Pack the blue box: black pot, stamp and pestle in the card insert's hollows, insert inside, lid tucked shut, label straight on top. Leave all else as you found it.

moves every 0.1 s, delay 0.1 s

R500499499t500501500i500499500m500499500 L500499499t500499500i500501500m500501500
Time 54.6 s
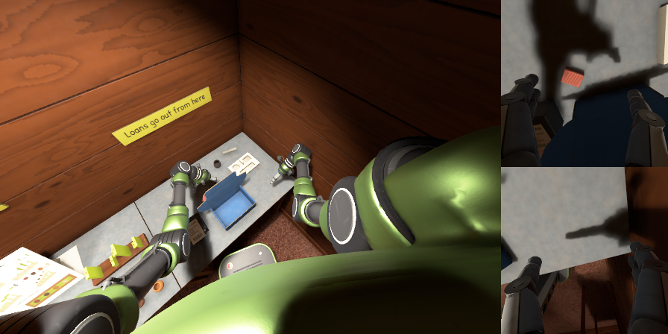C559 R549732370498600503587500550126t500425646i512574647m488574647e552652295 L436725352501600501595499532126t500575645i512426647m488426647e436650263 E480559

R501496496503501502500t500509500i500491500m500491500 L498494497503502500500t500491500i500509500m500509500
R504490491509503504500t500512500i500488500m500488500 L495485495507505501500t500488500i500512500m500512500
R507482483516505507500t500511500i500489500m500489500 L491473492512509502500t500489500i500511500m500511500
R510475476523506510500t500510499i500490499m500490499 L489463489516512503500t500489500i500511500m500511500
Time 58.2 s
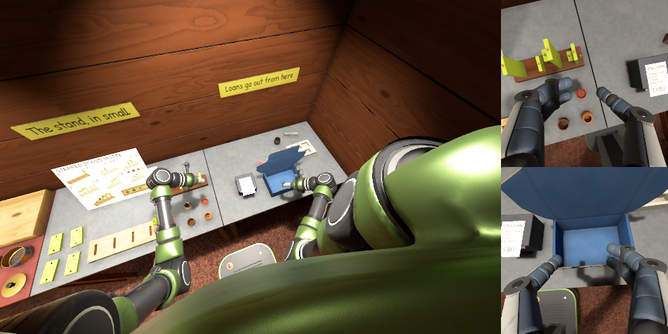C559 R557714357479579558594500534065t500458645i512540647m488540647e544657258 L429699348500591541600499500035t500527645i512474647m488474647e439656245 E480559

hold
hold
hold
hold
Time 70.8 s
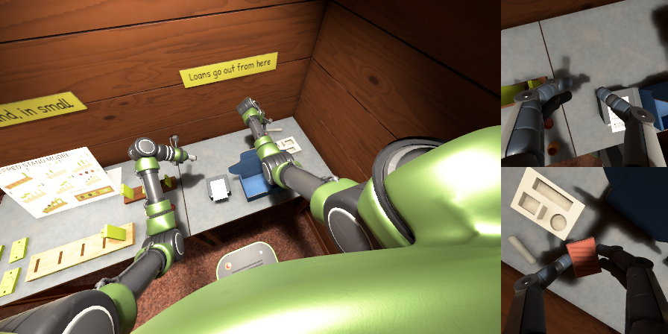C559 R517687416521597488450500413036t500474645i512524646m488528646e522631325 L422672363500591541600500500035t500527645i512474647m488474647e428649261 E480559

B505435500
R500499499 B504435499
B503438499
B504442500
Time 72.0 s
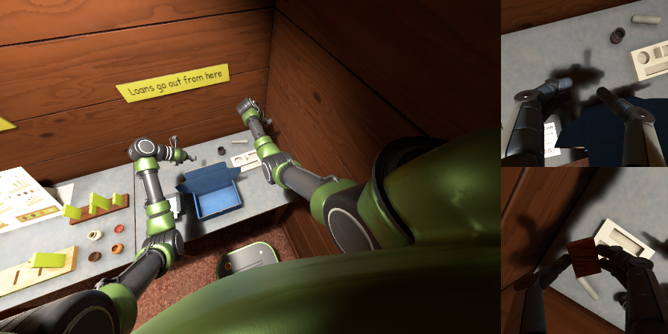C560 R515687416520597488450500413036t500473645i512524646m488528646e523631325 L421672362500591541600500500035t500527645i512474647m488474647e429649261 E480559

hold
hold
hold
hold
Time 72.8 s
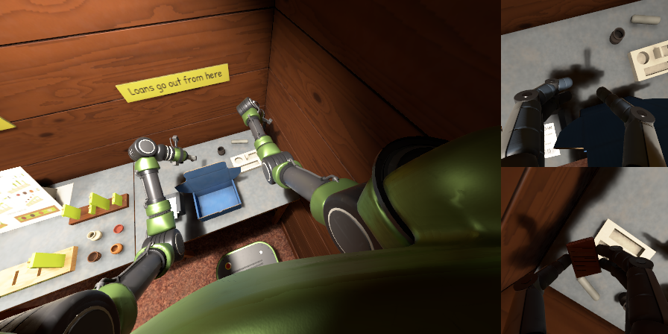C559 R516687416521597488450500413036t500473645i512524646m488528646e525631326 L422672363500591541600500500035t500527645i512474647m488474647e431649262 E480559

E501500
E514500
E541501
E572502
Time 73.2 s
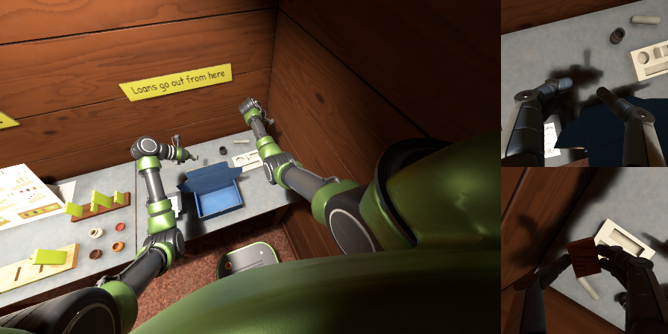C559 R522687416520597487448500415036t500473645i512524646m488528646e528631325 L426672365501591541600500497035t500527645i512474647m488474647e432649264 E482559

E592503
E593503
E572502
hold
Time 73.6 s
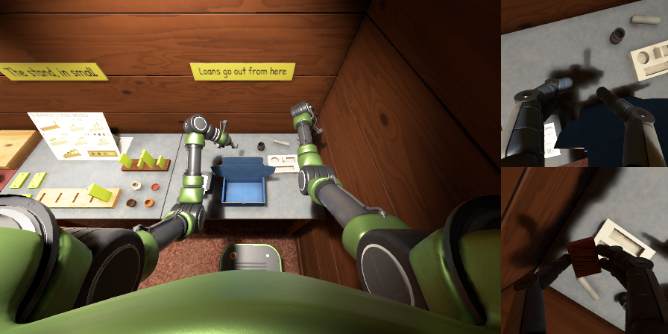C560 R586687395514597481420500440036t500473645i512524646m488528646e559630309 L478672383516591537592500461035t500527645i512474647m488474647e447649287 E503560

hold
hold
hold
hold
hold
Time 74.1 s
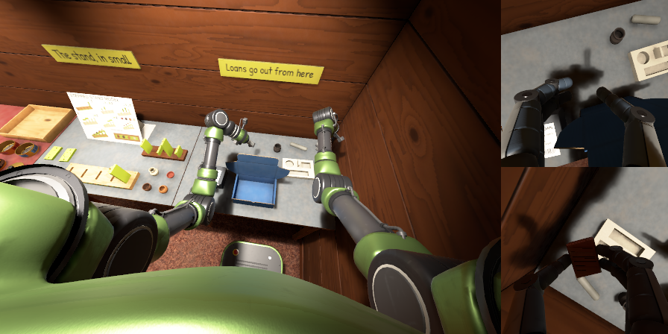C560 R601687386512597479415500448036t500473645i512524646m488528646e566630302 L493672384520591536588500452035t500527645i512474647m488474647e453649291 E508560

hold
R494506497500493500500
R488515496500485500500
R481526494500476500500
R477532493501471500500
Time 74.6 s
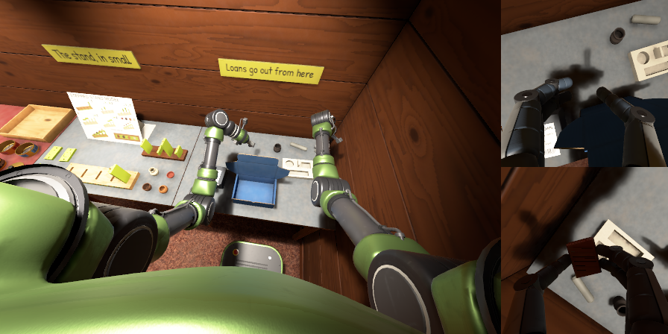C560 R599691385515597481421500438036t500473645i512524646m488528646e565632300 L493672384520591536588500452035t500527645i512474647m488474647e452649291 E508560

R475536492501468500500
R475536493501467500500
R477532494500470500500
R481527494500475500500
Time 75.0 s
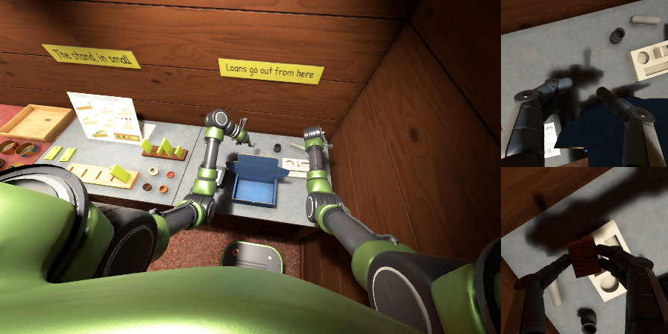C560 R590704384521597488451500413036t500473645i512524646m488528646e561641290 L493672384520591536588500452035t500527645i512474647m488474647e453649292 E508560

R488517496500484500500
hold
hold
R500499499501500501500
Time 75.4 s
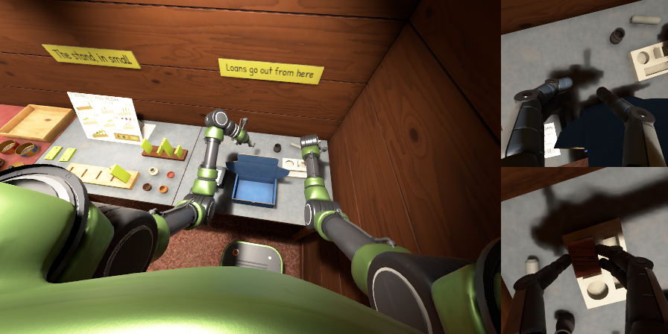C560 R586710383523597492468500405036t500473645i512524646m488528646e560644285 L493672384520591536588500452035t500527645i512474647m488474647e453649292 E508560

hold
hold
hold
hold
R499504499500499500500
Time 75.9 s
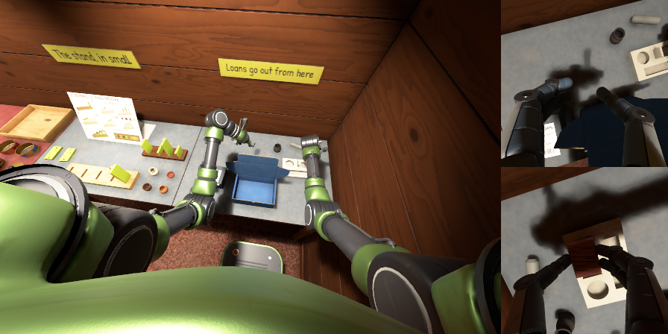C560 R587710383522597493468500405036t500473645i512524646m488528646e560645284 L493672384520591536588500452035t500527645i512474647m488474647e453649292 E508560

R499511498500497500500
R498517498500497500500
R499521498500497500500
R499519499
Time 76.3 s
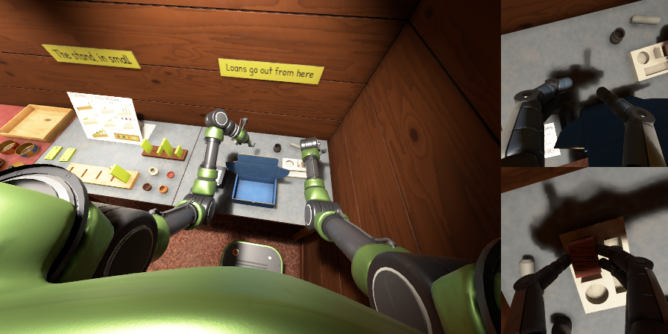C560 R586714383523597493471500404036t500473645i512524646m488528646e560645284 L493672384520591536588500452035t500527645i512474647m488474647e453649292 E508560

R499517499
R500512499
R500509499
R500505499
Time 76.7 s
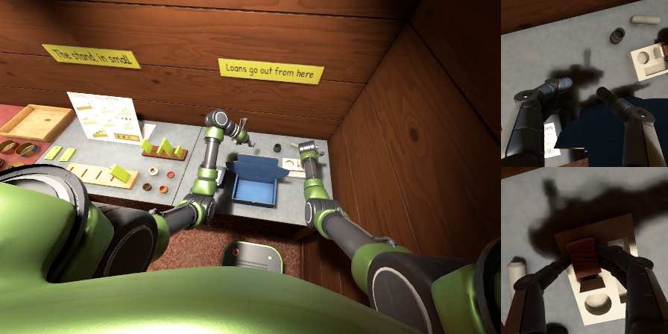C560 R586720383523597493472500404036t500473645i512524646m488528646e560644286 L493672384520591536588500452035t500527645i512474647m488474647e453649292 E508560

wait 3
Rt500507498i500493498m500493498
Rt500501500i500499500m500499500
Rt500499500i500502500m500501500
Rt500498500i500503500m500503500
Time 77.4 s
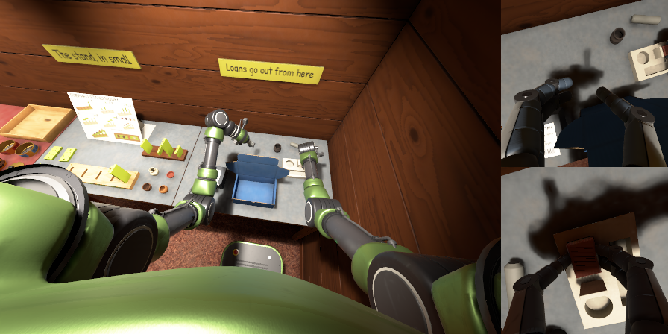C560 R586722383523597493472500404037t500472645i512524646m488528646e560643286 L493672384520591536588500452035t500527645i512474647m488474647e453649292 E508560

Rt500497500i500504500m500504500
hold
Ri500504500m500501500
hold
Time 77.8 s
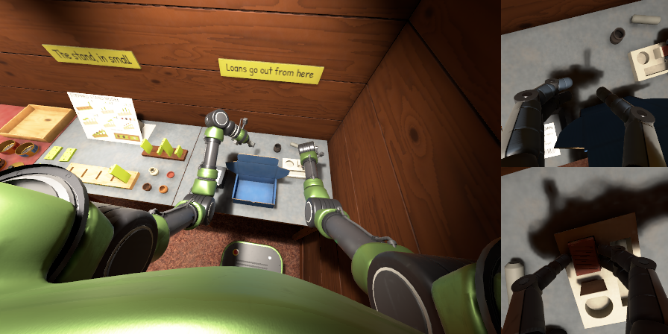C560 R586721383523597493472500404043t500470645i512528647m488531646e560643286 L493672384520591536588500452035t500527645i512474647m488474647e453649292 E508560

R500497498t500499500i500503500
R500493498m500500501
R500487499t500499501
R500482499500501500500
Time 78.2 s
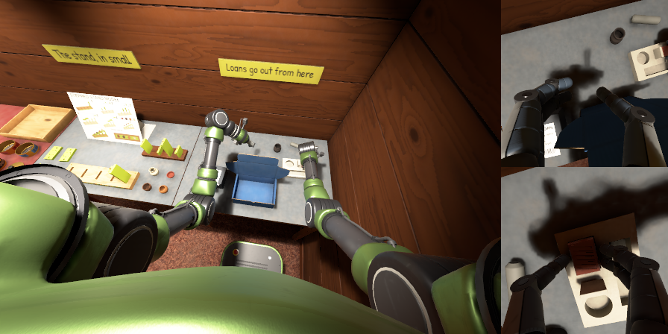C560 R586721383523597493472500404046t500469645i512531647m488532646e560644286 L493672384520591536588500452035t500527645i512474647m488474647e453649292 E508560

R499477498501506500500
R498474497503513502500
R496475497505521503500
R495480496507529504500
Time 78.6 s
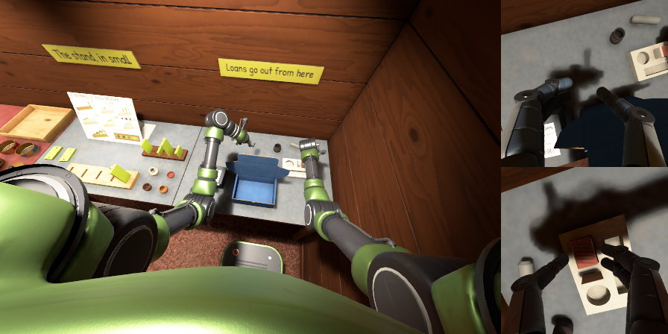C560 R586713382522597493465501406047t500468646i512531647m488532647e560645284 L493672384520591536588500452035t500527645i512474647m488474647e453649292 E508560

R494487496507534504500
R494492496506536503500
R494495496505536502500
R494496496504537501500
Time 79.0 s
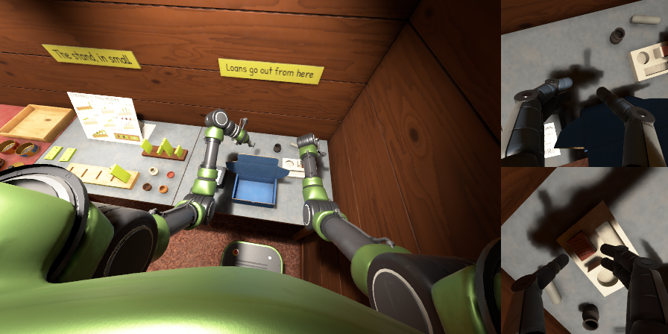C560 R584708381514599494432506427047t500468646i512531647m488532647e558644285 L493672384520591536588500452035t500527645i512474647m488474647e453649292 E508560

R494497496503537500500
R494497496502537501500
R494498496501537502500
R494499496500537504500
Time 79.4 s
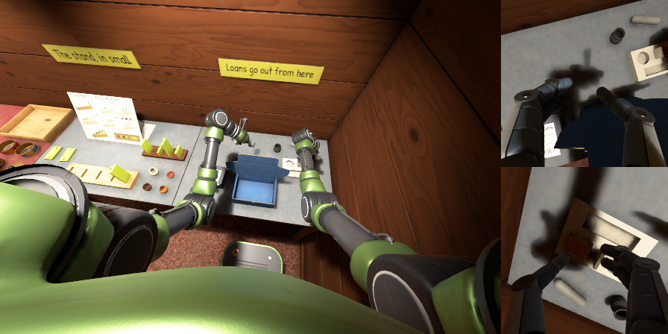C560 R582707380510599493407507465047t500468646i512531647m488532647e557640292 L493672384520591536588500452035t500527645i512474647m488474647e453649292 E508560

R494498496500537505500
R495498495500537507500
R495498495500536508500
R495499495500536509500
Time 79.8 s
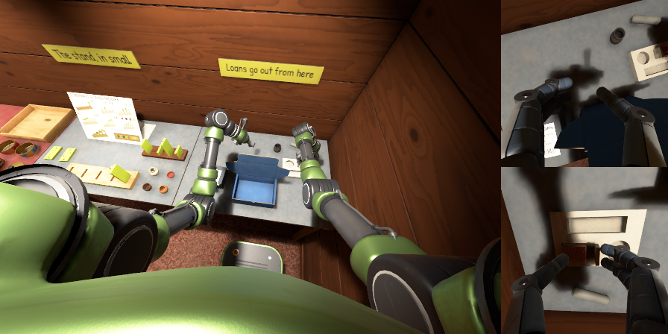C560 R579707379500600491401501511047t500468646i512531647m488532647e558633301 L493672384520591536588500452035t500527645i512474647m488474647e453649292 E508560

R495498496500536510500
R495498496500535512500
R496498496501535513500
R496499496501534514500
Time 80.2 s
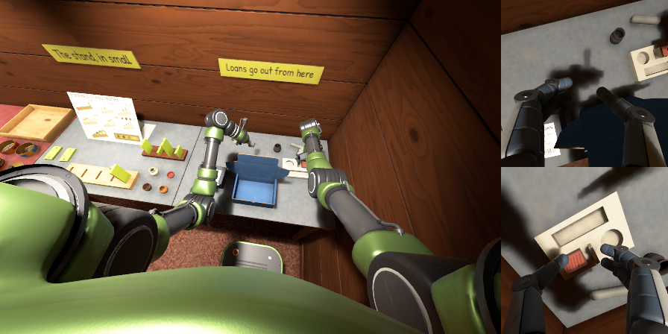C560 R577707378485599495416489553047t500468646i512531647m488532647e562626307 L493672384520591536588500452035t500527645i512474647m488474647e453649292 E508560

R497499497501534514500
R496499499500534515500
R496499500500534516500
R496500501500534516500
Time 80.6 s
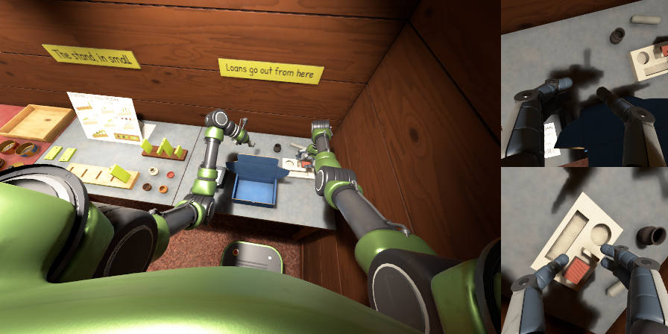C560 R575707378468594507449477583047t500468646i512531647m488532647e568626306 L493672384520591536588500452035t500527645i512474647m488474647e453649292 E508560

R497501502500533516500
R497501504500533516500
R497501506500533516500
R497502507499534516500
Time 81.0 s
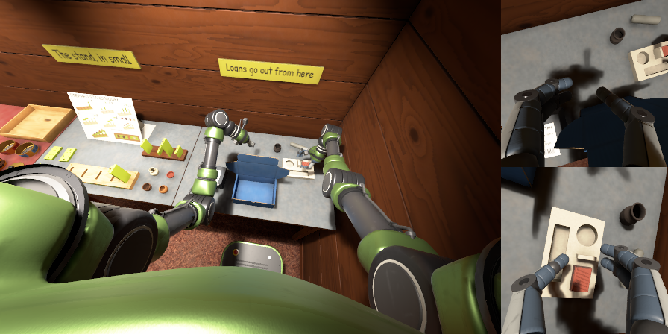C560 R573708380456587523493471595047t500468646i512531647m488532647e574627304 L493672384520591536588500452035t500527645i512474647m488474647e453649292 E508560

R497502508499534515500
R497502509498535514500
R496502509498535512500
R496502510498535511500
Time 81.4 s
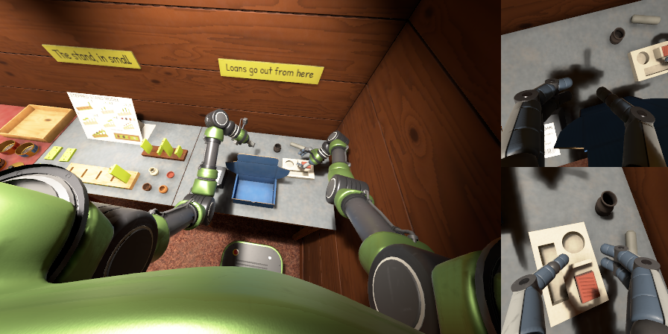C560 R573709383455579541538475589047t500468646i512531647m488532647e577631299 L493672384520591536588500452035t500527645i512474647m488474647e452649292 E508560

R495503509498536509500
R495504509497536508500
R493506508496536507500
R492508507495536508500
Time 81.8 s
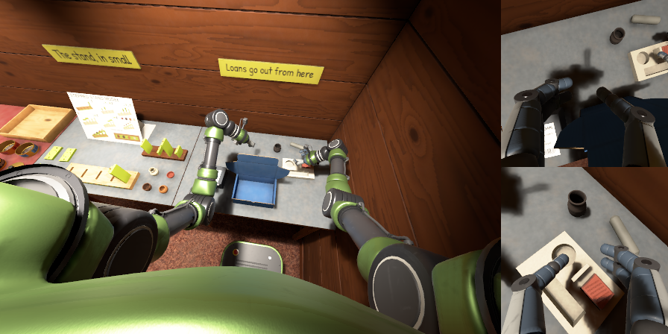C560 R571710388468576557576485564047t500468646i512531647m488532647e574639290 L493672384520591536588500452035t500527645i512474647m488474647e452649292 E508560

R492510505494533508500
R493510503494528508500
R495507502496519506500
R496504500498510504500
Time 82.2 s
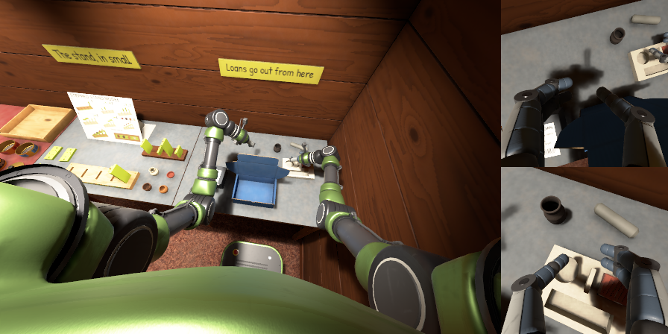C560 R570713391485578560596497528047t500468646i512531647m488532647e570644283 L493672384520591536588500452035t500527645i512474647m488474647e453649292 E508560

hold
hold
hold
R500498499
L500501499
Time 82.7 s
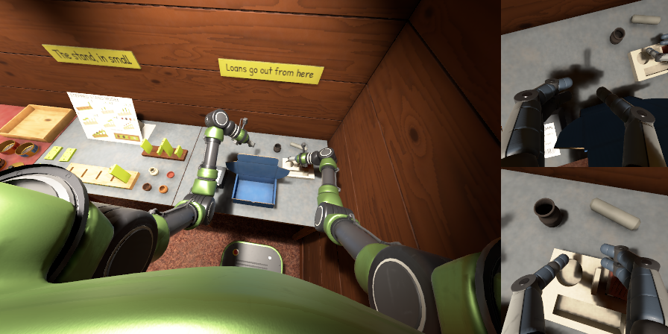C560 R569715391488579560598501519047t500468646i512531647m488532647e569645281 L493672384520591536588500452035t500527645i512474647m488474647e453649292 E508560

Re500504500 L500503499e500503502
Re499509499 L500507499e500507502
Re499514497 L499510499e500511502
R500498499e499516497 L499513499e500514502
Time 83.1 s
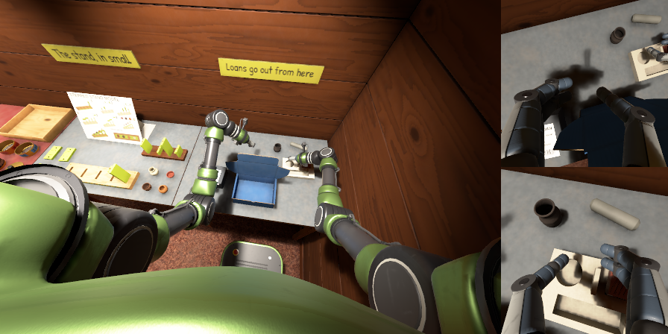C560 R569713391488579560598500520047t500468646i512531647m488532647e569646281 L493672384520591536588500452035t500527645i512474647m488474647e453649292 E508560

Re499519497 L499516499e500517501
Re499521497 L500519499e500519501
Re499523497 L500521499e500521501
Re499525498 L500523499e500523501
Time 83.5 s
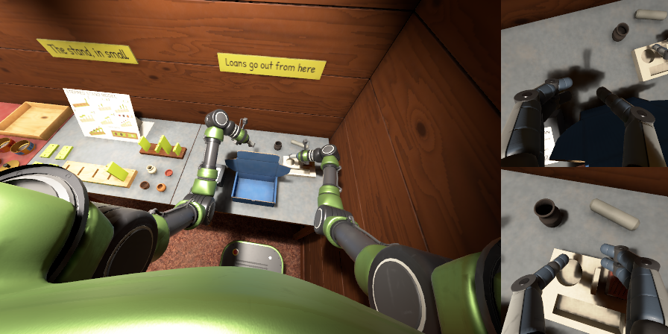C560 R569707391488579560598500520047t500468646i512531647m488532647e568646279 L493672384520591536588500452035t500527645i512474647m488474647e453649292 E508560

Re499526498 L500524499e500524502
Re499526499 L500524499e500525501
Re500525500 L500524499e500525501
Re500525501 L499524499e500524501
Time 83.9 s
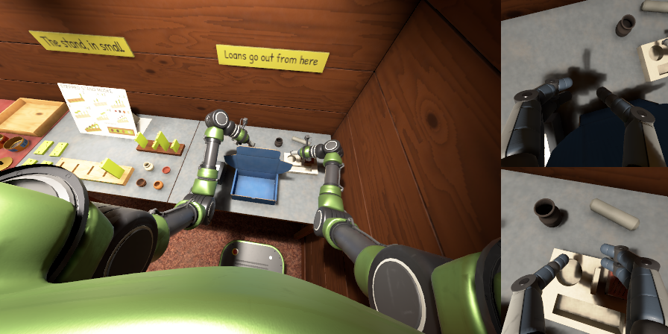C560 R569698391488579560598500520047t500468646i512531647m488532647e568647278 L493672384520591536588500452035t500527645i512474647m488474647e453649292 E508560

Re500524501 L499524499e500524501
Re500523502 L499523499e500523502
Re500521502 L500521499e500521502
Re500518502 L500518499e500519502
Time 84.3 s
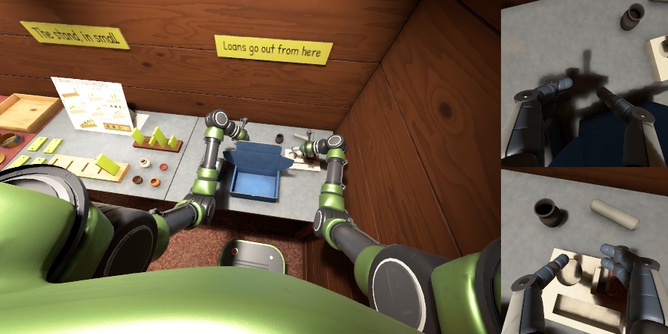C560 R569689391488579560598500520047t500468646i512531647m488532647e568647278 L493672384520591536588500452035t500527645i512474647m488474647e453649292 E508560

Re500515503 L500515499e500516501
R500500500e500512502 L500512499e500513501
Re500509502 L500509499e500510501
L500506499e500506501
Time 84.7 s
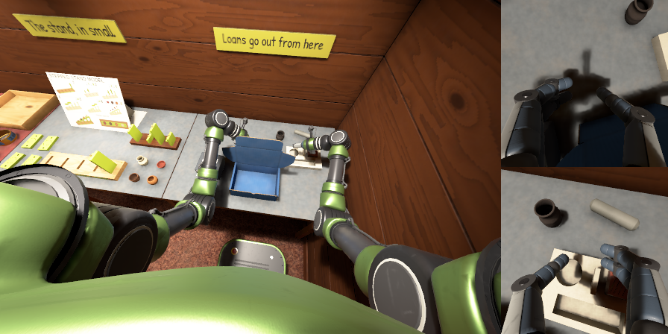C560 R569683391488579560598500520047t500468646i512531647m488532647e568647278 L493672384520591536588500452035t500527645i512474647m488474647e453649292 E508560

hold
hold
hold
R490498508497505500500t500495500i500504500m500504500
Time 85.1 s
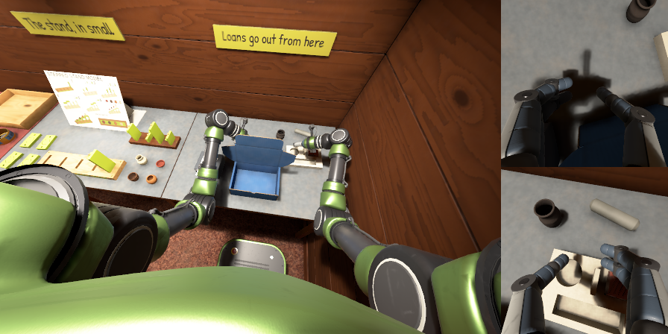C560 R569681391487579560598501520047t500468646i512531647m488532647e568647279 L493672384520591536588500452035t500527645i512474647m488474647e453649292 E508560

R480495519492510500500t500487500i500513500m500513500 L499500499
R468493532487516500500t500487500i500513500 L499500499
R460493539483520500500
R456494542482522500500
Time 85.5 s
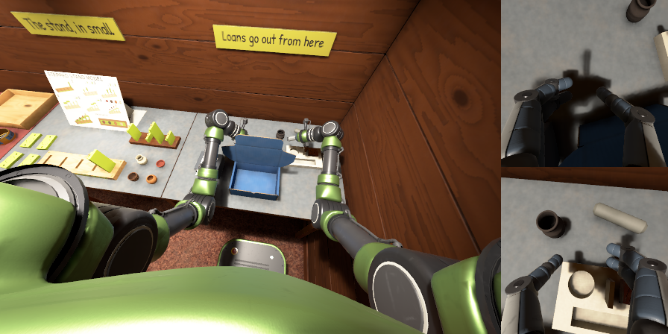C560 R562680399495585552600502506068t500457646i512542647m488542647e566644285 L493672384520591536588500452035t500527645i512474647m488474647e452649292 E508560

R456496541483522500500
R462498534485519500500
R470500525489515500500
R483500513493509500500
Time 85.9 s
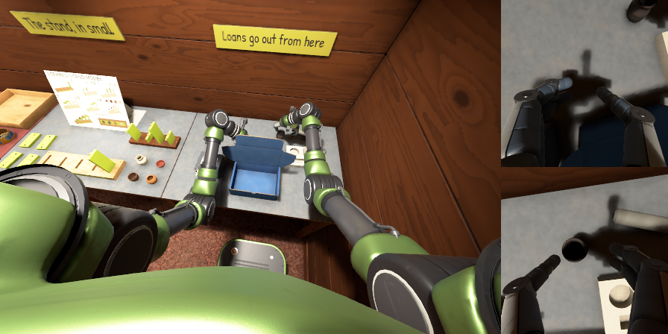C560 R547680413506594533598501480073t500455646i512544647m488544647e559631302 L493672384520591536588500452035t500527645i512474647m488474647e453649292 E508560

hold
R499499500
hold
hold
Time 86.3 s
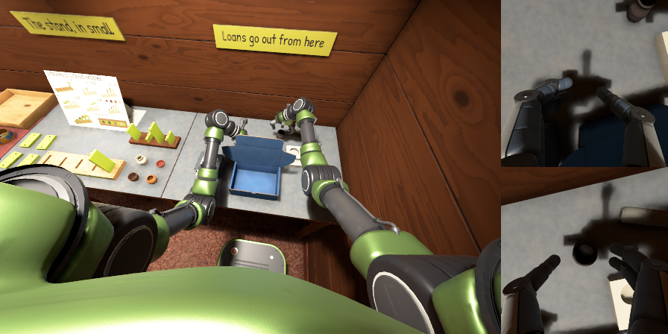C560 R544680415508596528597500474073t500455646i512544647m488544647e556625308 L493672384520591536588500452035t500527645i512474647m488474647e453649292 E508560

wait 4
R501499498
hold
R501499499
R501499499
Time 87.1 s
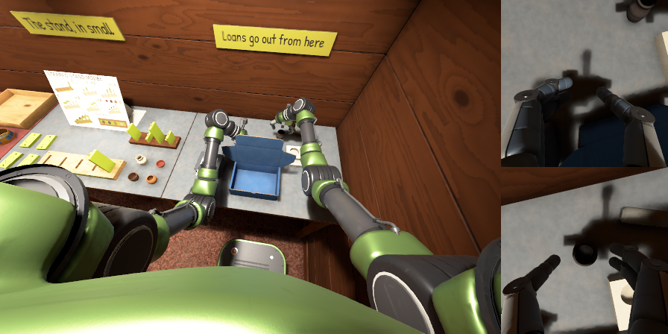C560 R544680415508596528597500475073t500455646i512544647m488544647e556625308 L493672384520591536588500452035t500527645i512474647m488474647e453649292 E508560

hold
hold
R500504499t500503500i500496500m500496500
R500509499t500504500i500495500m500495500
R499515500
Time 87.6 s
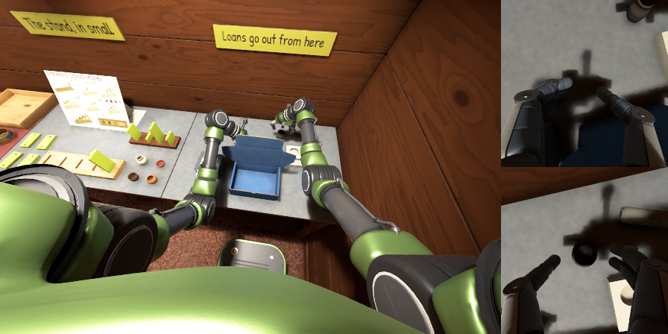C560 R545681415508596528597500475071t500456646i512543647m488543647e556625308 L493672384520591536588500452035t500527645i512474647m488474647e453649292 E508560

R499517499501501500500t500504500i500495500m500495500
R500516499t500505500i500495500m500495500
R500513498i500495500m500495500
R500507499t500505500i500495500m500495500
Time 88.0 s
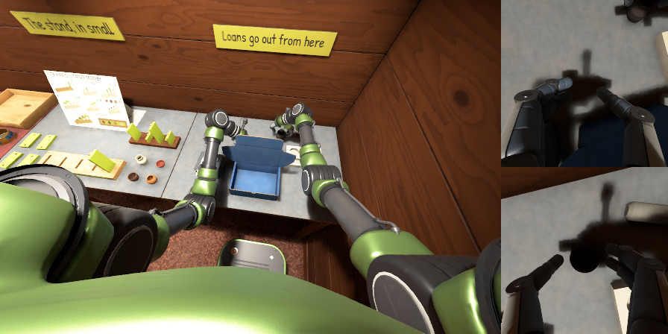C560 R544687415508595529597500474060t500461646i512538647m488537647e556625308 L493672384520591536588500452035t500527645i512474647m488474647e453649292 E508560

Rt500505500i500495500m500495500
Rt500505500i500495500m500495500
Rt500505500i500495500m500495500
Rt500506500i500495500m500495500
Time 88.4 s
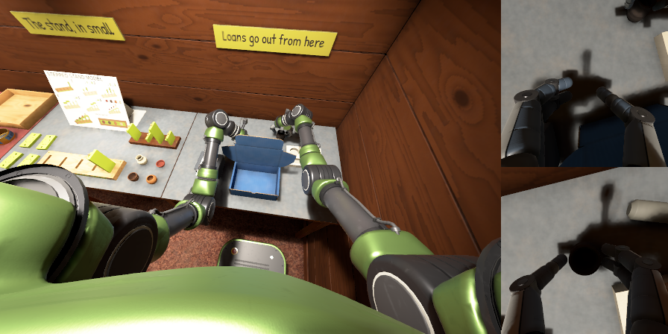C560 R544688416508595529596500474049t500466646i512532647m488532647e556625308 L493672384520591536588500452035t500527645i512474647m488474647e453649292 E508560

Rt500506500i500495500m500494500
Rt500506500i500495500m500494500
Rt500506500i500495500m500494500
Rt500501500i500495500m500499500
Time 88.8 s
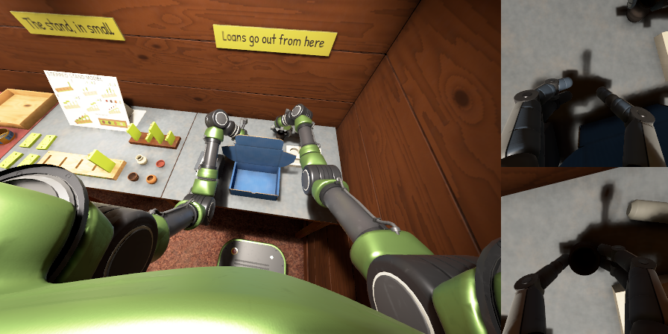C560 R544688416508595529596500474038t500472646i512527647m488527647e556625308 L493672384520591536588500452035t500527645i512474647m488474647e453649292 E508560

Ri500495500
R500495498t500503499i500499500m500498499
R500491498t500509498i500497499m500494498
R501485498t500514496i500494498m500490498
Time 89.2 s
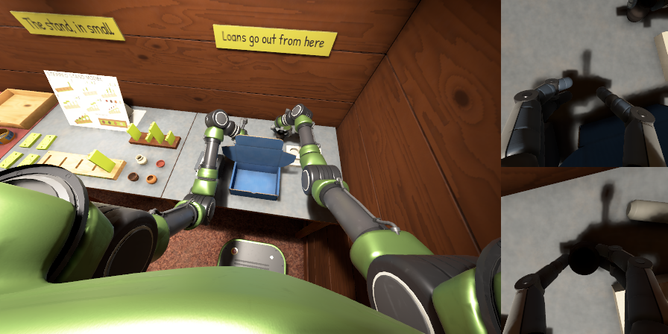C560 R544688415508595529596500474037t500472646i512524647m488527647e556625308 L493672384520591536588500452035t500527645i512474647m488474647e453649292 E508560

R502482496499502500500t500516495i500489497m500488497
R504479492499505501500t500514495
R507478487499509501500t500513496i500488497m500488497
R512479477498517502500
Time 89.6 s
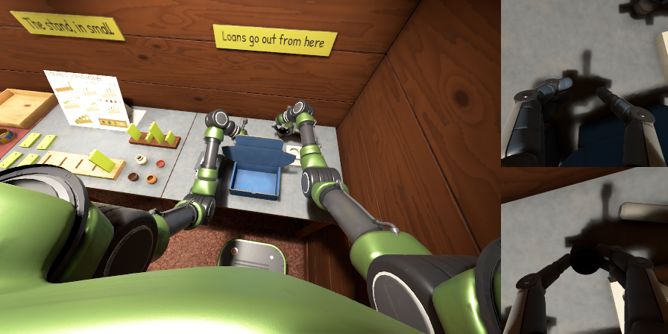C560 R545682414508596528595500470033t500476645i512525647m488526647e556627307 L493672384520591536588500452035t500527645i512474647m488474647e453649292 E508560

R517481468497524502500i500488496
R520485460497530502500
R522489457497532502500
R523492457497533502500
